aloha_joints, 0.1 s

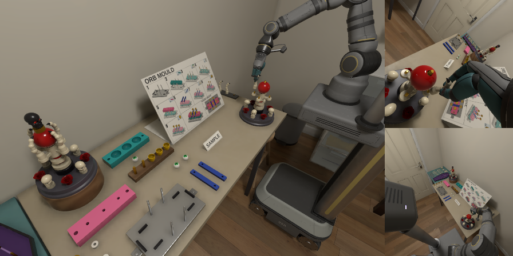R joints 35 25 57 112 21 46 -90, 399 196 995, 0 0 -100, -6 100 0, 1, tips 13 29 104, 14 47 105, 6 38 53. Torso joints 578. Base. Camera 83 1041 1400, 49 -59 -64, -77 -64 0
[0.611, 0.436, 0.988, 1.951, 0.374, 0.810, -1.577, 0.01, 0.013, 0.029, 0.104, 0.014, 0.047, 0.105, 0.006, 0.038, 0.053, 0.578, 0.000, 0.000, 0.000]

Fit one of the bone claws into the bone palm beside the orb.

[0.626, 0.429, 0.995, 1.995, 0.403, 0.758, -1.575, 0.00, 0.014, 0.038, 0.101, 0.015, 0.037, 0.102, 0.006, 0.037, 0.053, 0.578, 0.000, 0.000, 0.000]
